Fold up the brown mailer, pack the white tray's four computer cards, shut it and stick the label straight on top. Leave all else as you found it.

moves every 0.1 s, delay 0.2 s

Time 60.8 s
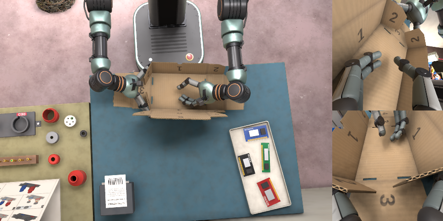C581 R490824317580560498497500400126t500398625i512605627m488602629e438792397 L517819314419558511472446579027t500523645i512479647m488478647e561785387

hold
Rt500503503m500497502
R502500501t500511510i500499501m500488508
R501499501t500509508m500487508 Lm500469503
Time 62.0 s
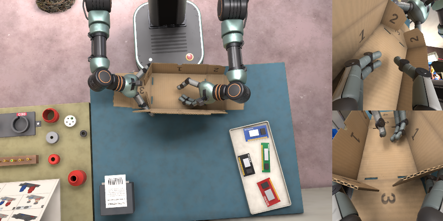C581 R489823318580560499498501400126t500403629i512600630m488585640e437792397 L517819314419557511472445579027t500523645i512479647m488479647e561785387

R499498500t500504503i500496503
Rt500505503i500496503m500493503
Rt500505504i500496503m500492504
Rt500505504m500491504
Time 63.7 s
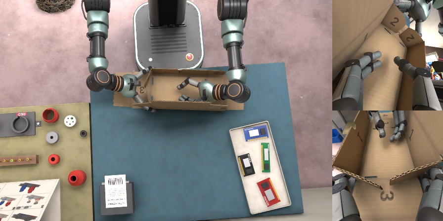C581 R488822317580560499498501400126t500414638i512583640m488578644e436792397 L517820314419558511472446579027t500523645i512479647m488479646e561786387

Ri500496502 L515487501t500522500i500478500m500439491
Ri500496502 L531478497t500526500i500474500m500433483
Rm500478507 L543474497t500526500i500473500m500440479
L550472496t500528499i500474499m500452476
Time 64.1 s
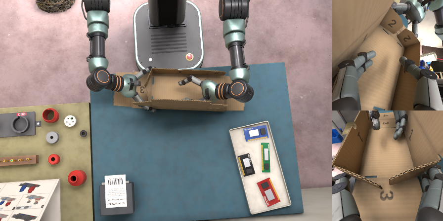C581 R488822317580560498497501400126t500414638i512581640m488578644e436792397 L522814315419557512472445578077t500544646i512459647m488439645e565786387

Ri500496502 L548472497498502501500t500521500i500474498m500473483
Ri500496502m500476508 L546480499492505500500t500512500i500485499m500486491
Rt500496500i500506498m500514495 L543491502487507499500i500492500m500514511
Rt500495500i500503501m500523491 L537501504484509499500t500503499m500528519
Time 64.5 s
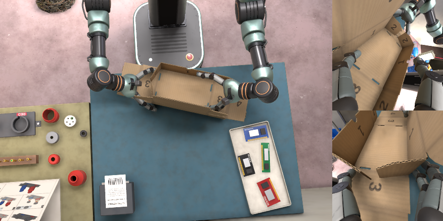C581 R489822317580560498498500400126t500423642i512578642m488560650e436792398 L544804314420558511475450583126t500572646i512427646m488394625e580783385

Rm500526489 L527506504485509500500t500503499m500529518
Rm500510495 L515505503491505500500
Rm500501500 Lt500501500m500508504
Ri500499500m500497502
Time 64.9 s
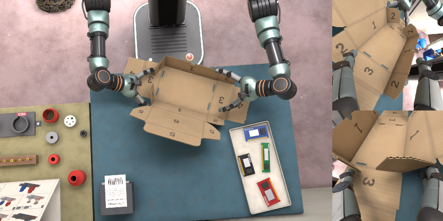C581 R489823318580560499498500400126t500417642i512581643m488584641e436792398 L554806314421560509483464592126t500575645i512426647m488424645e588781387

Rm500497501
L504501502497502500500
R500499501 L513504503490505499500
R500498502 L521508504485508499500
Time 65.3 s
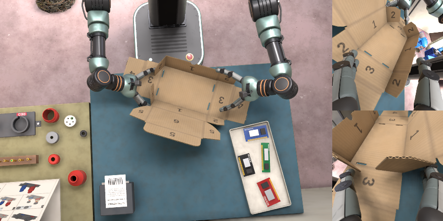C581 R489823318580560499498501400126t500418642i512580643m488581643e436792398 L555806315421561508484467593126t500575645i512426647m488426647e588781388

L524510505483509499500
R499499502 L524510505483510499500
L523510505483509499500
L519509504486508499500
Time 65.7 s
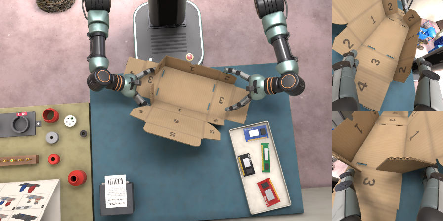C581 R489822318580560499498500400126t500418642i512581643m488581643e436792398 L565810316423564504497490599126t500575645i512426647m488426647e595781391

L511505503
L503500501498501500500
hold
hold
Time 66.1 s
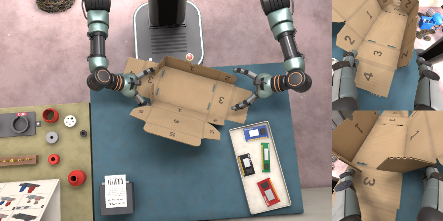C581 R489822318580560499498500400126t500418642i512581643m488581643e436792398 L569812317423564502502500600126t500575645i512426647m488426647e598780394

hold
hold
R499499502
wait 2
R499499501
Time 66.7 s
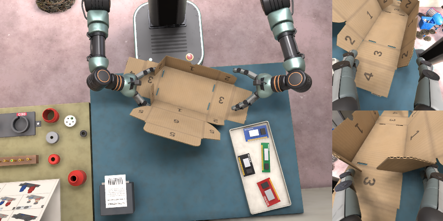C581 R488822318580560499498500400126t500418642i512581643m488581643e436792398 L569812317423564502502500600126t500575645i512426647m488426647e598780394

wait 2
R499499500 L499499500
R499499499 L498499499 B499501500
R498499498 L498499499 B497502499
R498499497 L498499498 B496504499
R497499497499499500500 L498499498 B495505498
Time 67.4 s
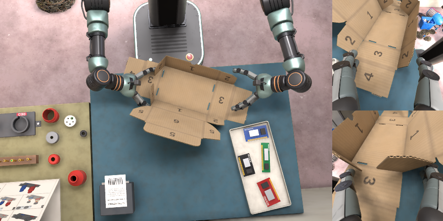C581 R488822318580560499498501400126t500418642i512581643m488581643e436792398 L568812316423564502502500600126t500575645i512426647m488426647e598780394

R497499495 L497499496 B494506498
R496499493 L496500495 B493506498
R495499493 L495499494499499500500 B493507498
R495499492 L494499493 B492508497
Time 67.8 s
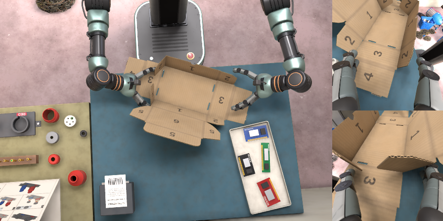C581 R488822318580560499498500400126t500418642i512581643m488581643e437791398 L569812317423564502502500600126t500575645i512426647m488426647e598780394

R495499491500499500500 L494499493500499500500 B491508497
R494499490 L494499493 B490509497
R493499490 L494499492 B490510497
R493499489 L493499490500499500500 B489511496
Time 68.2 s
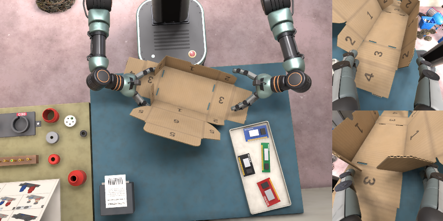C581 R488822318580560499498500400126t500418642i512581643m488581643e438790398 L569813317423564502502500600126t500575645i512426647m488426647e599780394

R494499488500499500500 L494499490 B488511496
R493499488 L493499491 B487511496
R492499488 L492498490499499499500 B487512496
R492499487 L492499490 B487512496
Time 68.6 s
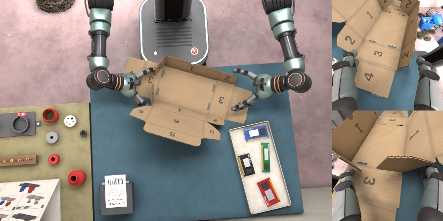C581 R488822318580560499498500400126t500418642i512581643m488581643e441788399 L569813317423564502502500600126t500575645i512426647m488426647e599779394

R493499487500499500500 L493499490500499500500 B488512496
R493499486 L493499489 B487512496
R492499487 L493499489500499500500 B487512496
R492499487499499501500 L492499489 B487512496
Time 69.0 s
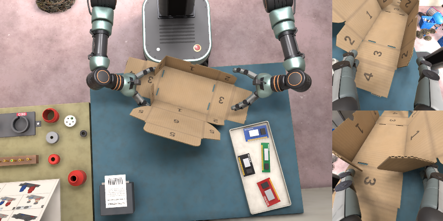C581 R488822318580560499498500400126t500418642i512581643m488581643e444785399 L569813317423564502502500600126t500575645i512426647m488426647e600777394

R492499488 L492498491499499500500 B488512496
R493499488500499500500 L493498491 B488511497
R493499488 L493499490500499500500 B488511497
R493499489 L493499490 B489510497
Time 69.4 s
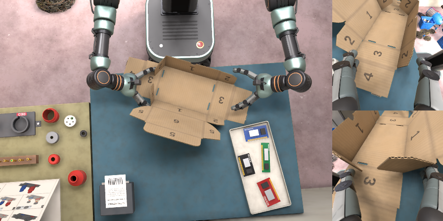C581 R488822318580560499498500400126t500418642i512581643m488581643e448781398 L569812317423564502502500600126t500575645i512426647m488426647e602775395

R493499490 L493499492500499500500 B489510496
R494499490500499500500 L494499493 B490510496
R495498491 L495499493500499500500 B491509497
R496498492 L496499493 B492508498
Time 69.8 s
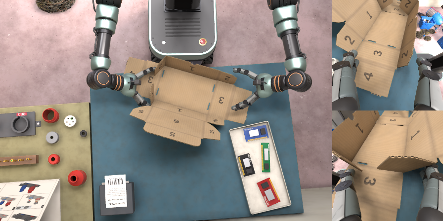C581 R488822318580560499498500400126t500418642i512581643m488581643e451776398 L569812317423564502502500600126t500575645i512426647m488426647e603772395

R496499493 L496499494 B492507498
R495499493 L495499495 B493507498
R496499495 L496498496 B494506498
R497499496 L497498497500499500500 B495504498
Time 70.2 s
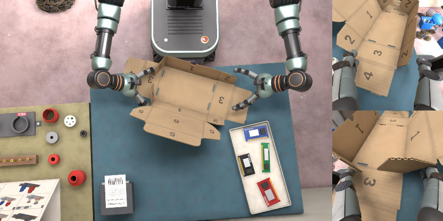C581 R489822318580560499498500400126t500418642i512581643m488581643e453773397 L569813317423564502502500600126t500575645i512426647m488426647e604770395

R498499497499499501500 L498499498 B496503498
L498499499 B497502499
R499499500500500500500 B498502500
hold
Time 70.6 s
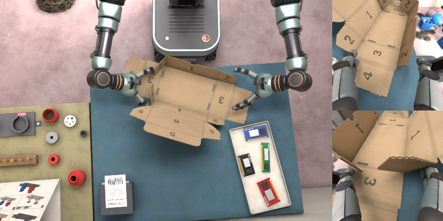C581 R488822318580560499498500400126t500418642i512581643m488581643e455770397 L569812317423564502502500600126t500575645i512426647m488426647e604769395

L500499501
L500499501
hold
hold
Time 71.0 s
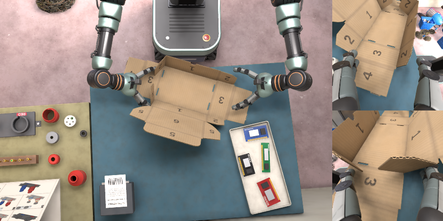C581 R489822319580560499498500400126t500418642i512581643m488581643e455770397 L569813317423564502502500600126t500575645i512426647m488426647e604769395

hold
hold
Lt500505497i500495497m500495497
Lt500515491i500485492m500485492
Lt500522485i500477486m500477486
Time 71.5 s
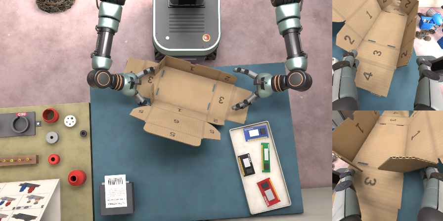C581 R489822319580560499498500400126t500418642i512581643m488581643e455770397 L569813317423564502502500600126t500578644i512424646m488424645e604769395

Lt500521483i500477484m500477484
Lt500514488
hold
hold
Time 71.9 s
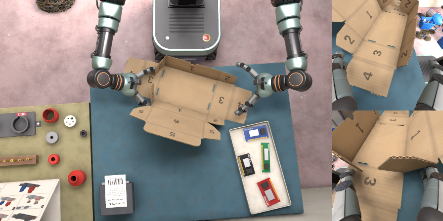C581 R489822319580560499498500400126t500418642i512581643m488581643e455770397 L569813317423564502502500600126t500600627i512400630m488400630e604769395

hold
L501498499500499501500t500495504i500506503m500506503
L502497498501498501500t500488510i500513508m500513508
L502497497501498501500t500488510i500513508m500513508
L502497497501498501500t500489509i500512508m500512508
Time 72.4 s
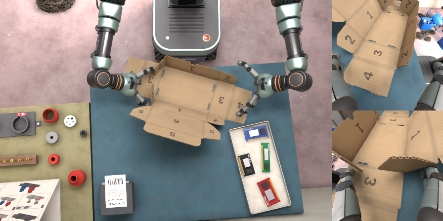C581 R489822319580560498498500400126t500418642i512581643m488581643e455770397 L570812316423563501501499600126t500597630i512405633m488406634e605768395

L502497497501498501500t500489508i500512508m500512508
L502496497501498501500t500488508i500511507m500511507
L502497497501498501500t500488507i500511506m500511506
L503497497501498501500t500489505i500511504m500511504
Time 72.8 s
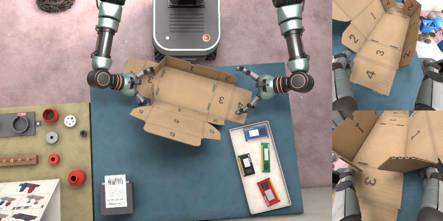C581 R489822318580560498498500400126t500418642i512581643m488581643e455770397 L570811315422562500498497600126t500583641i512420643m488420643e605766393

L503497497501498501500t500491502i500510502m500511502
L503497497501498502500t500493501i500512501m500513501
L502497497501498502500t500495500i500512500m500511500
L502497498501498501500t500494500i500512500m500510500
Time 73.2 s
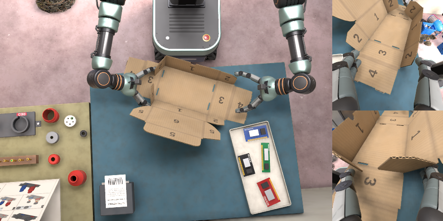C581 R489822319580560498498500400126t500418642i512581643m488581643e455770397 L571811313421561499495496600119t500570646i512433647m488435647e606764392

L502497498501498501500t500490500i500511500m500510500
L502496497501498501500t500491500i500512500m500510500
L502496497501498501500t500491500i500512500m500510500
L502497497501497501500t500492500i500512500m500510500
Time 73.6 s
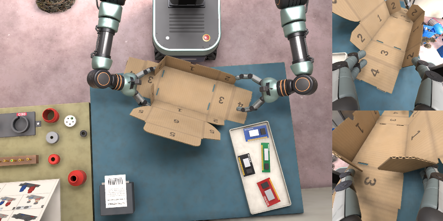C581 R489822319580560498498500400126t500418642i512581643m488581643e455770397 L572810311419559498493494600096t500560646i512448647m488447647e606762390

L502497498501497501500t500492500i500512500m500511500
L502497498501498501500t500491500i500512500m500511500
L502497497501498502500t500491500i500512500m500511500
L502497497501498502500t500490500i500512500m500512500
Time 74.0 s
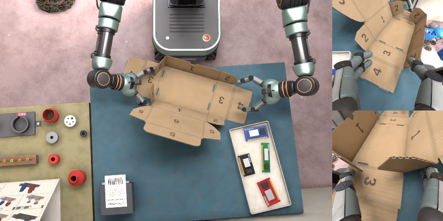C581 R489822319580560498498500400126t500418642i512581643m488581643e455770397 L573809309419558496489492599070t500549646i512464647m488461647e607760389

L502497498501498501500t500490500i500512500m500512500
L502496498501498501500t500491500i500505500m500512500
L502496498501498501500t500488500i500505500m500506500
L502496498501498501500t500488500i500503500m500505500
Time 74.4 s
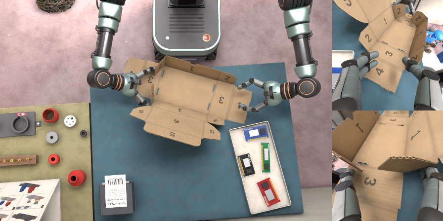C581 R489822318580560499498500400126t500418642i512581643m488581643e455770397 L574809307418556495487490599048t500539646i512475647m488473647e607757387

L502497498501498501500t500487500
L500497499501498501500t500496499i500505499m500505499
L492499501t500488496i500510497m500510497
L482503504t500497500i500499500m500500499
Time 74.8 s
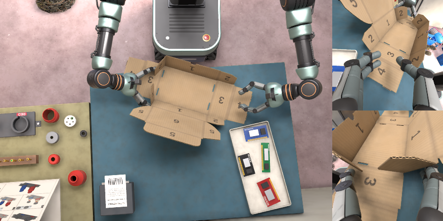C581 R489822318580560499498500400126t500418642i512581643m488581643e455770397 L575808305417555493484488598029t500526646i512479646m488480647e608753385

L476505506i500497501
L475504506m500495501
L477504506t500501500
L476505506
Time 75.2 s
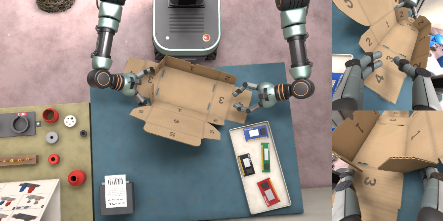C581 R489822319580560499498500400126t500418642i512581643m488581643e455770397 L567810306417555493484488598026t500523646i512479647m488480646e604759387

L477505505
L476506506
L477507506
L477509506
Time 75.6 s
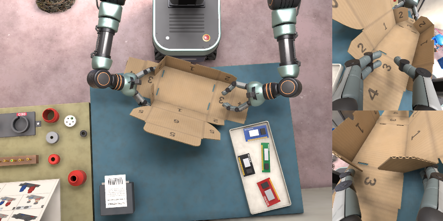C581 R489822318580560499498500400126t500418642i512581643m488581643e455770397 L555813308417555493484488598027t500523645i512479647m488479646e599763390

L478509506
L478510506
L480512506
L483513505
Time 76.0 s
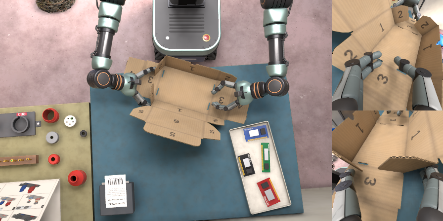C581 R489822319580560499498500400126t500418642i512581643m488581643e455770397 L547817309417555493484488598027t500523645i512479647m488479646e594765391

L490513504
L496512503
L501508503
L501507504m500497502
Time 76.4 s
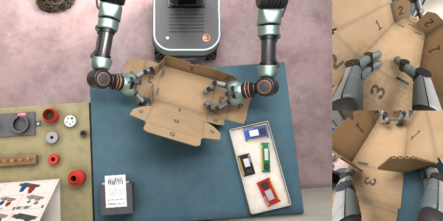C581 R489822319580560498498500400126t500418642i512581643m488581643e455770397 L542822309416554492484489598026t500523645i512479647m488481645e591764389

Lm500496502
Lm500495503
Rt500497497i500504498m500504498 Lm500494503
R503500503500501500500t500488491i500512492m500512492 Lm500493503
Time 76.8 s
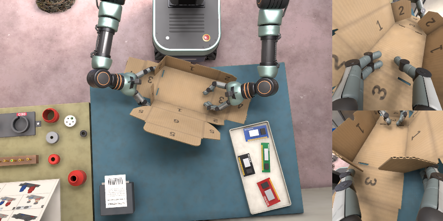C581 R489822319580560498498500400126t500418642i512581643m488581643e455770396 L542822309416554492484490598025t500523645i512479647m488482645e591762389

R505502506500502501500t500481484i500521486m500521486 Lm500492503
R506503507500503501500 Lm500491504
R506502507500503501500 Lm500490504
R507502507500503500500 L501507505m500490504
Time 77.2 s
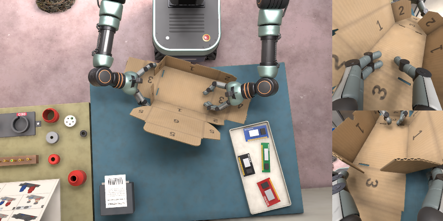C581 R490823321579561496495500400126t500400627i512600630m488600630e455773400 L542822309416554492484490598026t500523645i512479647m488482645e591763389

R507503507500503500500 Lm500489504
R506503506500503500500 Lm500488504
R507502507500503500500
R509501509500505500500 Lm500487504
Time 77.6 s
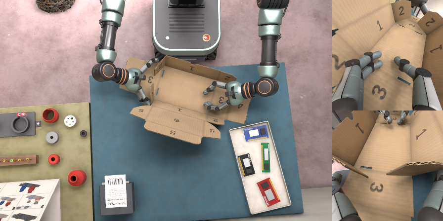C581 R492824323579561493491500400126t500399626i512602628m488601630e456778405 L542822309416554492484490598026t500523645i512479647m488482645e591762389

R512500509500507499500 Lm500486504
R515500505500511499500 Lm500485505
R515500500500514499500 Lm500485505
R511500498501510499500 Lm500484505
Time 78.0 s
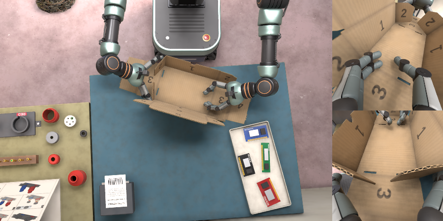C581 R496824326578561484480499402126t500399626i512603628m488601630e457784414 L542822309417554492484490598026t500523645i512479647m488481645e591762389

R506500499501504500500 Lm500483504
Lm500483504
R502501499500499500500
Lm500482504
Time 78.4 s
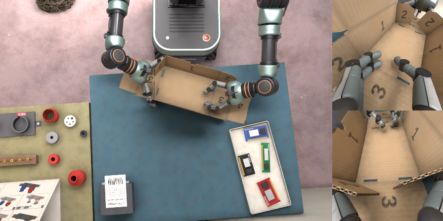C581 R498824325576560476470500405126t500399626i512603628m488601630e458786418 L542821309417554492484490598026t500523645i512479647m488481646e591762388

Rt500499500i500499501
Rt500504504m500495503 Lm500481504
R501500500t500512510m500487508
R501499500t500509508i500499501m500487509 Lm500480504
R500498500t500498498m500488508 Lm500480504
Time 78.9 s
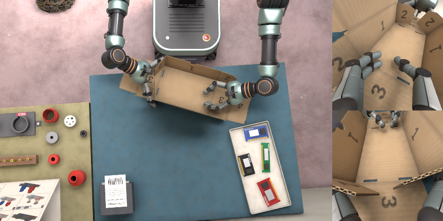C581 R498824325576560476470500405126t500401628i512603628m488596633e458786418 L542821310417554492484490598026t500523645i512479647m488480646e591762388

R499497500500498500500 Lm500479504
R499497500t500503502m500498501
R498497501t500509507i500496504m500495502
R498497501t500510508i500495504 Lm500479504
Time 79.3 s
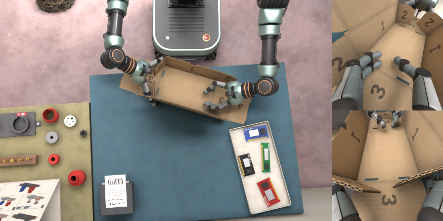C581 R498823326577560478472500404126t500401628i512603628m488587639e458786418 L542821309416554492484490598027t500523645i512479647m488480646e591762389

R498497501t500507505m500494503 Lm500478504
Rt500505503i500496502m500493503
R499499501t500505503i500497502m500491504
Rt500505503m500490505 Lm500477504
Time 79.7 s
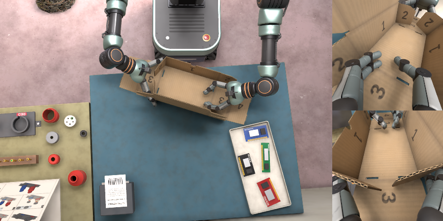C581 R497822326577560478472500404126t500409635i512598632m488585640e457786418 L542821310416554492484490598027t500523645i512479647m488480646e591762389

R499499500t500505503i500496503
Rt500505503i500495503m500490505 Lm500477504
Rt500506503i500495503m500489505 Lm500477504
Rt500506503i500495503m500489505 Lm500476504
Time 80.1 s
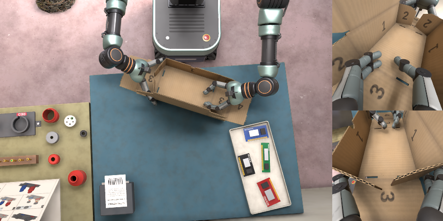C581 R497822326577560478472500404126t500412637i512594634m488582642e457786418 L542821310416554492484490598027t500523645i512479647m488479646e591762389

Rt500507504i500495503m500488505
Rt500507504i500495503m500487505
Rt500509505i500493503m500485506
R501500500m500484507 Lm500476504
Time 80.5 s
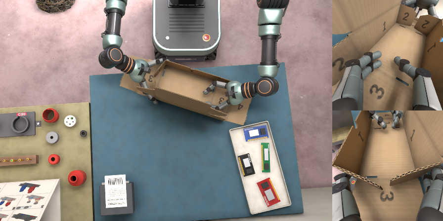C581 R497822326577560478472500404126t500415638i512589638m488580643e457786418 L542821310416554492484490598027t500523645i512479647m488479646e591762389

Ri500495502 Lm500476504
R501500499500499501500m500483506 L500508503502499499500
R499501497500496501500i500497501m500482506 L499507505502497499500
R496501495500494500500i500497501 L497506508502494500500m500475504
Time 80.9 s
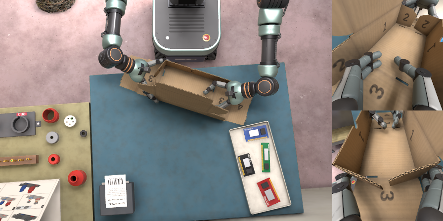C581 R496822326577561478473500404126t500415639i512583640m488579644e456786418 L542821310417555492483489598027t500523645i512479647m488478646e591763389

R494500494500492500500i500497501 L496506510502493500500
R493500495500492500500 L495506511502493500500m500479503
R493500495500491500500 L495506510502493500500m500484502
R493500494500491500500i500497502m500483506 L495507510502493500500m500488502
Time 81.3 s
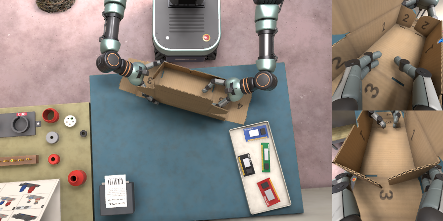C581 R494822324578560485481500402126t500416639i512582640m488578644e456782412 L541821312418555483474490596032t500523645i512479647m488468649e590774399

R494500494500492500500t500509505i500499501 L494507510502493500500t500499500m500496500
R495501494500493500500t500515507i500497502m500490504 L494508511503493500500t500495499i500504499m500511498
R496500494500493500500 L494508511503493500500t500489496i500509497m500520495
R495499494500492500500t500506503i500499501m500498501 L494507512503493500500t500482493i500515495m500527493
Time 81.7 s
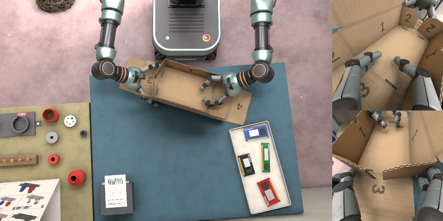C581 R491822322580560494492500400126t500427645i512579642m488564649e455777404 L539821314420554474464490593031t500520645i512480646m488464648e588781408

R495500494500493501500t500497499m500508497 L494506512503494501500t500482492i500514495m500525493
R496499495500494501500t500493498i500495504m500513496 L495504510503494501500t500511503i500492502m500503501
R498499498500496501500t500489495i500502501m500520492 Lt500517506i500487504m500494504
R500498500500498500500t500489495i500504500m500516493 L499501504501498500500m500490505
